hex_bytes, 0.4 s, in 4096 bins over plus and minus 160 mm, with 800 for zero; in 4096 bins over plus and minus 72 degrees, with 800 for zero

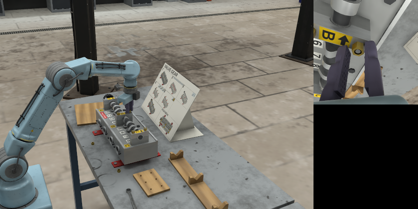R -114 739 1482, -1 100 -1, 50 1 87, 20. Base. Camera 922, 1 43 90, 100 -1 0

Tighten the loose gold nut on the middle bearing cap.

85B7DD7FC7FE8002CBBA1800800800
